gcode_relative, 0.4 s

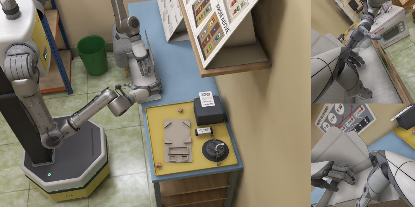R 563 -80 836, 14 95 -28, 99 -14 0, 104, tips 6 -35 118, 25 137 118, 6 137 118, -12 140 112. L 569 28 830, 10 -1 -99, -19 98 -3, 79, tips 11 -3 134, 25 -99 135, 6 -99 135, -11 -99 131. Base. Camera 526 -1346 2170, 5 64 -77, 99 -14 -6

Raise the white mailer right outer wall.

T1 G91 G1 X-0.4 Y0.1 Z-0.1
T2 G91 G1 X-0.9 Y0.9 Z-17.5 A-0.1 B-0.4 C0.5 S79.2
